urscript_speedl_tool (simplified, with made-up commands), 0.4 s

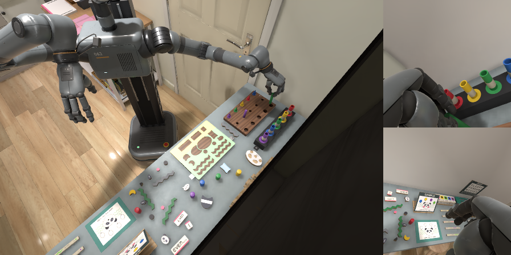R -344 506 409, 0 100 0, 8 0 -100, 96, tips 17 -13 122, 29 106 123, 6 107 125, -18 107 121. L 402 806 703, 11 99 -7, -86 13 49, 5, tips 17 -36 124, 24 -57 125, 6 -57 125, -13 -41 62. Base. Camera 967, -2 85 53, 100 3 0

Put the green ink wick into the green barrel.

right: speedl(in_tool([0.000, 0.000, 0.000, 0.00, 0.00, 0.00]), a=5)
right: rq_move(0)
right: set_thumb([0.000, 0.000, 0.000])
right: set_index([0.000, 0.000, 0.000])
right: set_middle([0.000, 0.000, 0.000])
right: set_ring([0.000, 0.000, 0.000])
left: speedl(in_tool([0.171, -0.123, -0.065, 0.37, 0.03, 0.22]), a=5)
left: rq_move(255)
left: set_thumb([0.000, 0.000, 0.000])
left: set_index([0.000, 0.000, 0.000])
left: set_middle([0.000, 0.000, 0.000])
left: set_ring([0.000, 0.000, 0.000])
set_base([0.000, 0.000, 0.000])
